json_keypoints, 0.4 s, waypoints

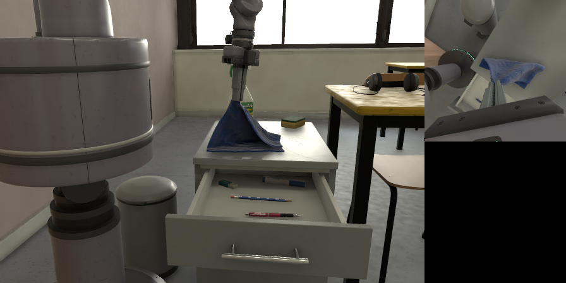R 476 93 283, -12 -3 -99, 96 24 -12, 4. Camera -68 -812 430, 43 86 -26, 89 -45 -1
{"arm": {"points": [489.9, 96.6, 401.7, 464.6, 90.3, 284.0, 487.6, 96.0, 281.2]}}

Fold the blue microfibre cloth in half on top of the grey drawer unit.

{"arm": {"points": [498.0, 90.6, 415.8, 471.7, 84.2, 298.2, 496.2, 89.9, 295.2]}}
